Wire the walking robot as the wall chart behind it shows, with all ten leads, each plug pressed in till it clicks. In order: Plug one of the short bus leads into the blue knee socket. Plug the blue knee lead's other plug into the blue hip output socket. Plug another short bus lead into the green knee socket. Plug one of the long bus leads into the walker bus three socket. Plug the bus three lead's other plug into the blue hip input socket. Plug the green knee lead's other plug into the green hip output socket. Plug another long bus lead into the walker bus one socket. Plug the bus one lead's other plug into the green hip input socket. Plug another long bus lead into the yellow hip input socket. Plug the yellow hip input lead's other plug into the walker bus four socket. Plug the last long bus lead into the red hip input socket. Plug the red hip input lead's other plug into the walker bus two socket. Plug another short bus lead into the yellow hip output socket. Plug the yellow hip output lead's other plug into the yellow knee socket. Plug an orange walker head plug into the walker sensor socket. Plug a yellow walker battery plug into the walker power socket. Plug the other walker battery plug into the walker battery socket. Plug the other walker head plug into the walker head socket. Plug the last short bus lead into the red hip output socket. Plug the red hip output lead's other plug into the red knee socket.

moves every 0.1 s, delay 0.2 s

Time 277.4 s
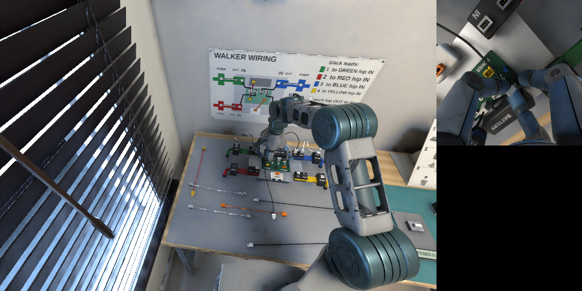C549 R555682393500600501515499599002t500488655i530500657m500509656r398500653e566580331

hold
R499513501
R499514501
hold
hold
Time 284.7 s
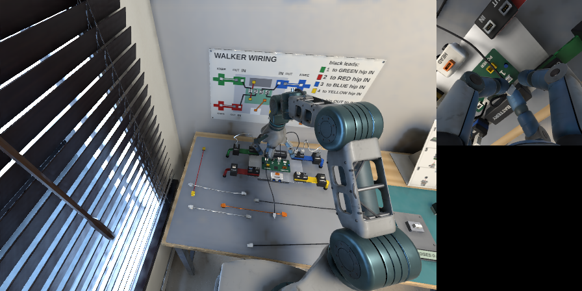C549 R554676391500600500515500599002t500487656i530500657m500508656r398500653e567578328

hold
hold
hold
hold
hold
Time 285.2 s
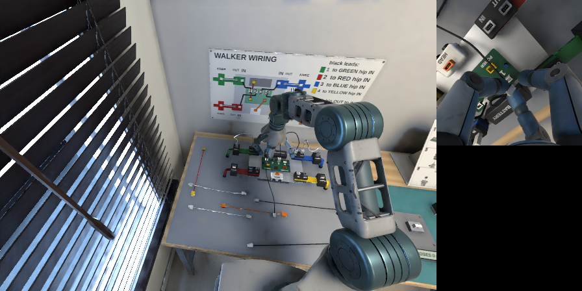C549 R554676391500600500515500599002t500487656i530500657m500508656r398500653e567578328

hold
hold
hold
hold
hold
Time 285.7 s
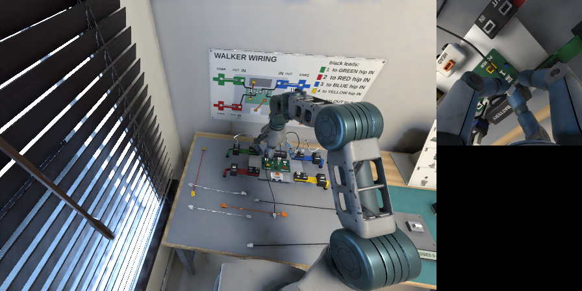C549 R554676391500600500515500599002t500487656i530500657m500508656r398500653e567578328

hold
hold
hold
hold
hold
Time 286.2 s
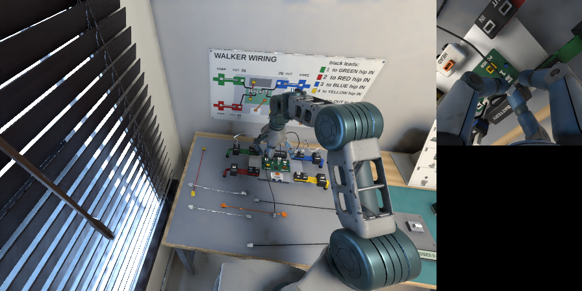C549 R554676391500600500515500599002t500487656i530500657m500508656r398500653e567578328

hold
hold
hold
hold
hold
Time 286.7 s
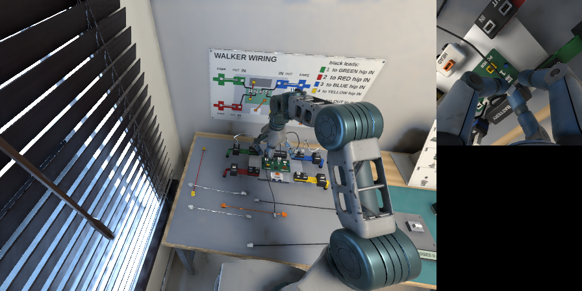C549 R554676391500600500515500599002t500487656i530500657m500508656r398500653e567578328

hold
hold
hold
hold
hold
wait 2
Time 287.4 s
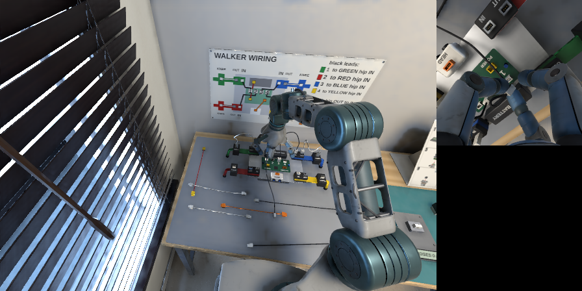C549 R554676391500600500515500599002t500487656i530500657m500508656r398500653e567578328

hold
hold
hold
hold
hold
hold
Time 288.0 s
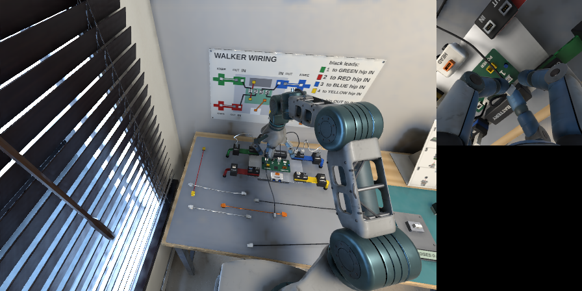C549 R554676391500600500515500599002t500487656i530500657m500508656r398500653e567578328

hold
hold
hold
hold
hold
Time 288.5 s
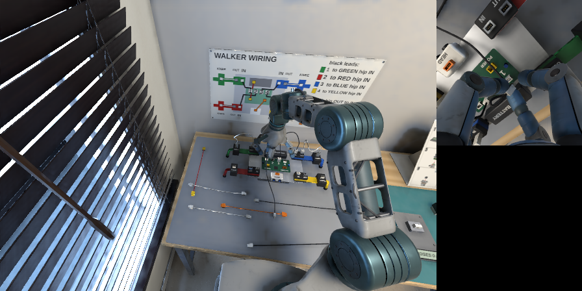C549 R554676391500600500515500599002t500487656i530500657m500508656r398500653e567578328

hold
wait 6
R500492500
R500484499
R499483492
R497487485
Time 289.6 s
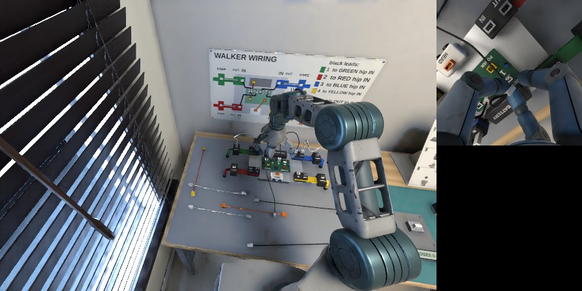C549 R554674391500600501515500599002t500486656i530500657m500508656r398500653e567576327

R495491477
R494495472
R494496469
R494496469
R494495469
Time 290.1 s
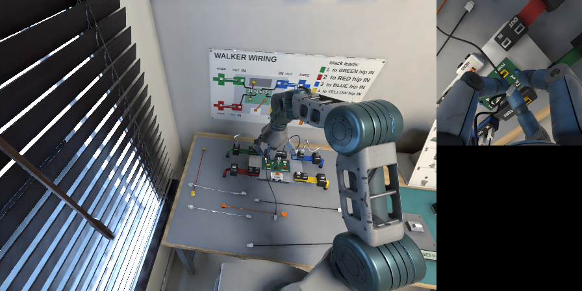C549 R552668379500600501515499599002t500486656i530500657m500508656r398500653e568569317

R493494470
R494492470
R493491471
R494491473
R495493477
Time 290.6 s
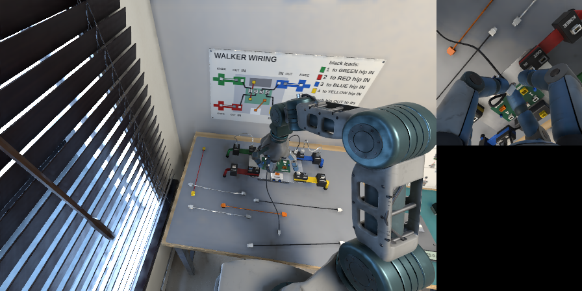C549 R549665364500600501515499599002t500486656i530500657m500508656r398500653e569562304

R497496487
R499498496
hold
hold
R500500500
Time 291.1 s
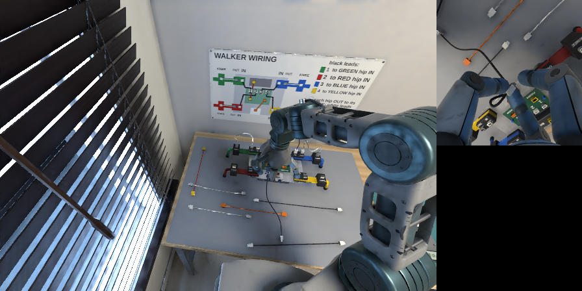C549 R547663357500600501515499599002t500486656i530500657m500508656r398500653e570560299

hold
hold
hold
hold
hold
hold
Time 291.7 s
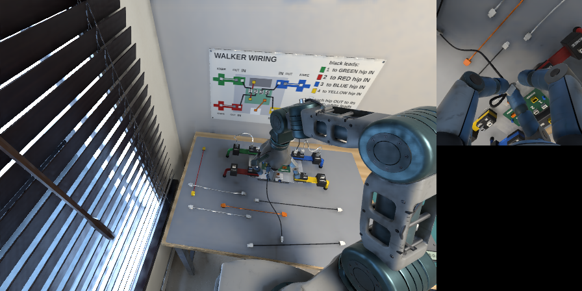C549 R547663357500600500515500599002t500486656i530500657m500508656r398500653e570560299

hold
hold
hold
hold
hold
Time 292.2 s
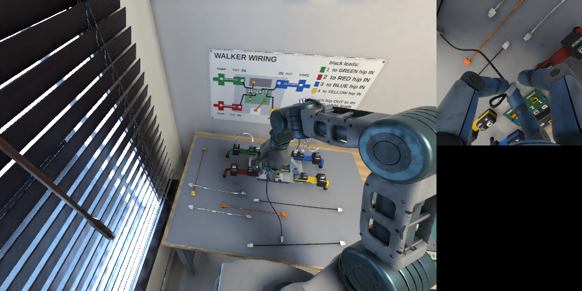C549 R547663357500600500515500599002t500486656i530500657m500508656r398500653e570560299

Rr504500502
Rr506500502
Rr515500506
Rr515500506
Rr515500505
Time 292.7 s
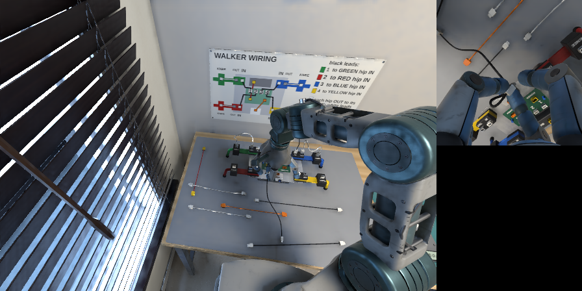C549 R547663357500600500515500599002t500486656i530500657m500508656r405500656e570560299

Rr515500504
Rr516500504
Rr516500503
Rr516500502
hold
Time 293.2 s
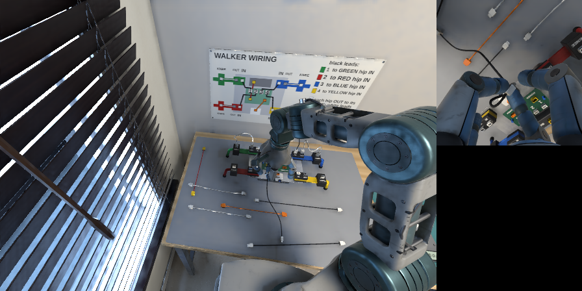C549 R547663357500600500515500599002t500486656i530500657m500508656r428500663e570560299

hold
Ri494500501r516500500
Rr516500500
Ri494500501r516500499
Ri494500501r515500498
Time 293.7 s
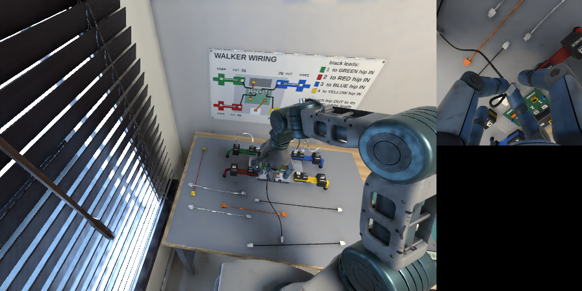C549 R547663357500600500515500599002t500486656i527500658m500508656r448500664e570560299

Ri494500500r512500498
Ri493500500r510500498
hold
hold
Ri489500497r504500498
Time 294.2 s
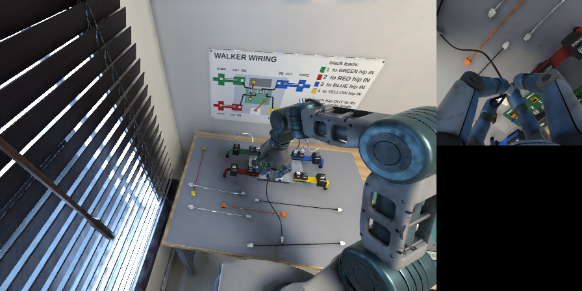C549 R547663357500600500515500599002t500486656i521500660m500508656r465500662e570560299

Ri489500496
Rr504500498
Ri492500497r504500498
Rr503500498
hold
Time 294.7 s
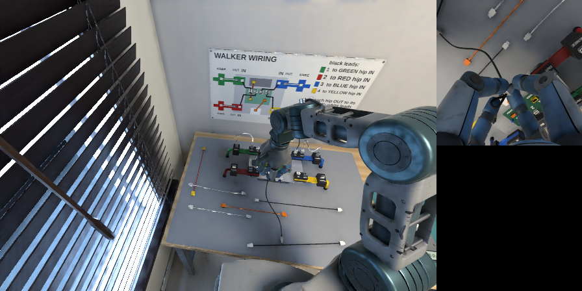C549 R547663357500600500515500599002t500486656i519500660m500508656r470500659e570560299

hold
hold
hold
hold
hold
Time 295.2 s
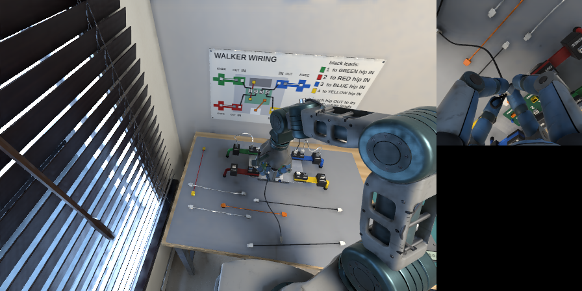C549 R547663357500600500515500599002t500486656i519500660m500508656r472500658e570560299

hold
hold
hold
hold
hold
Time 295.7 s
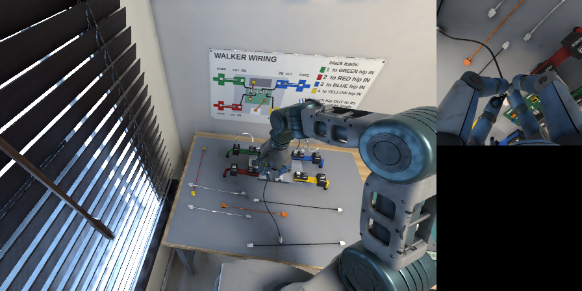C549 R547663357500600500515500599002t500486656i519500660m500508656r472500658e570560299

hold
hold
hold
hold
hold
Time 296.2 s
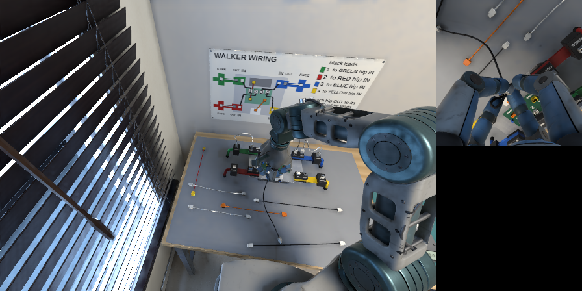C549 R547663357500600500515500599002t500486656i519500660m500508656r472500658e570560299

hold
hold
hold
hold
hold
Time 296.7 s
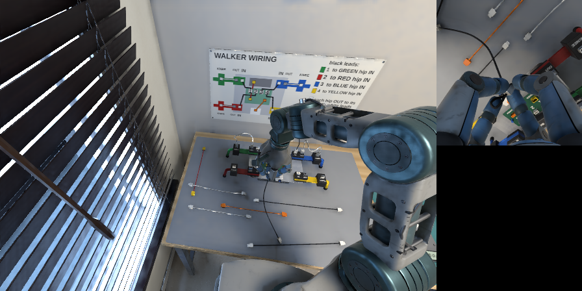C549 R547663357500600500515500599002t500486656i519500660m500508656r472500658e570560299

hold
hold
hold
hold
hold
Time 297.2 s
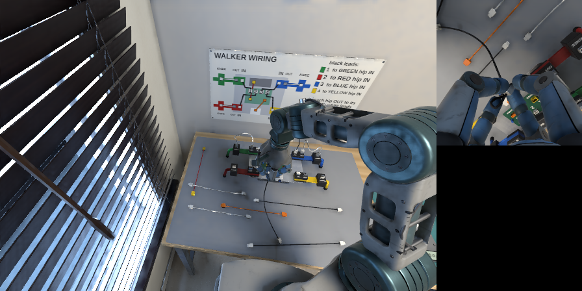C549 R547663357500600500515500599002t500486656i519500660m500508656r472500658e570560299

hold
hold
hold
hold
Ri489500497
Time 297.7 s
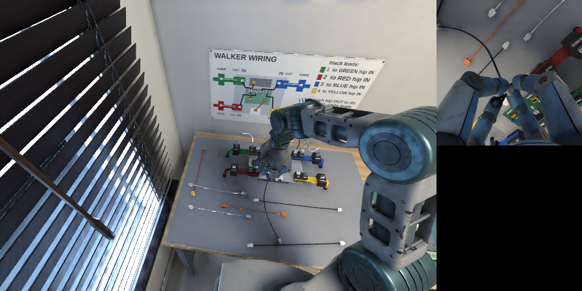C549 R547663357500600500515500599002t500486656i519500660m500508656r472500658e570560299

Ri487500495
hold
hold
hold
hold
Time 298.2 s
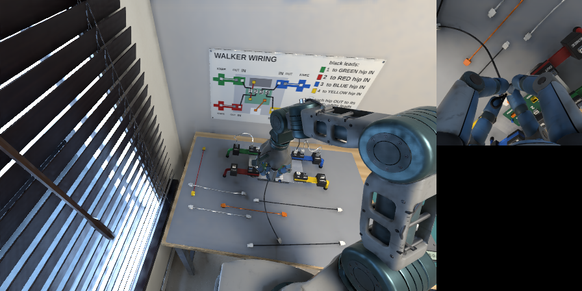C549 R547663357500600500515500599002t500486656i518500660m500508656r472500658e570560299

hold
hold
hold
hold
Rt500493503r506500501
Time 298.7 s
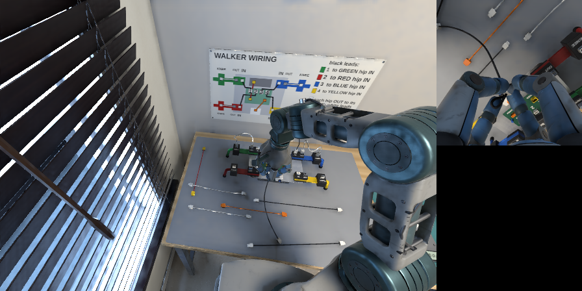C549 R547663357500600500515500599002t500486656i518500660m500508656r472500658e570560299

Rt500489504
Rt500487503r507500500
Rt500500499r507500499
Rt500514495
Rt500524490
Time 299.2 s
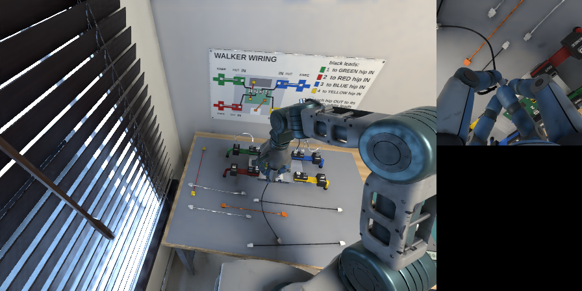C549 R547663357500600500515500599000t500468661i508500656m500484639r479500658e570560299

hold
Rt500517495
Rt500521493
Rt500522491
Rt500524489
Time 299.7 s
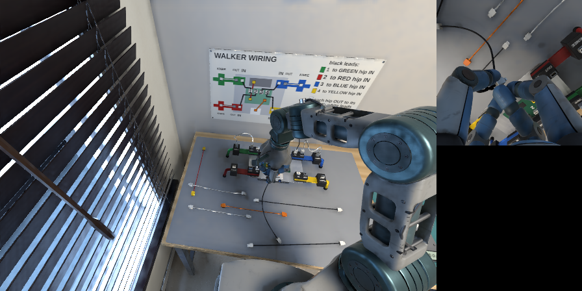C549 R547663357500600500515500599000t500470661i507500655m500485639r482500658e570560299

Rt500524489
R500499499500501500500t500524489
R501492493499504500500
R502484486499508500500
R503476478500512500500
